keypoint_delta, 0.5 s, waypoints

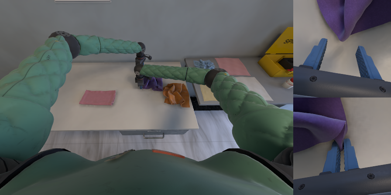R -51 764 616, 0 100 0, 4 0 -100, 9. L -52 694 786, 0 100 0, -42 0 -91, 54. Base. Head 0 56. Camera 1578, 0 84 55, 100 0 0

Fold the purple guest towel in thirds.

R496473464493500497503501507 L502502486515499512485500489 B500500500 E503499
